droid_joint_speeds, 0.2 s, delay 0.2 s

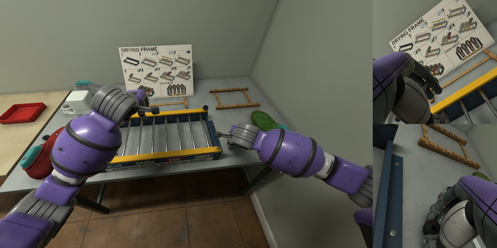R joints 49 52 -54 113 15 -81 84, 465 -259 26, 0 0 -100, 87 -50 0, 19, tips 15 29 124, 24 62 125, 6 63 125, -10 40 60. L joints 54 22 -34 118 7 -90 40, 544 100 194, 25 0 -97, -97 0 -25, 32, tips 15 -23 124, 24 -70 125, 6 -71 125, -10 -41 66. Torso joints 467. Base. Head -7 49. Camera 147 -10 552, 66 -9 -75, -13 -99 0

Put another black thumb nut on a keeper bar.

[0.14, 0.23, 0.07, 0.49, 0.35, 0.08, -0.50, 0.96, 0.000, 0.000, 0.000, 0.000, 0.000, 0.000, 0.000, 0.000, 0.000, 0.000, 0.000, 0.000, 0.00, 0.00, 0.00, 0.00, 0.00, 0.00, 0.00, 0.66, 0.000, 0.000, 0.000, 0.000, 0.000, 0.000, 0.000, 0.000, 0.000, 0.000, 0.000, 0.000, 0.000, 0.000, 0.000, 0.00, 0.00, 0.00]
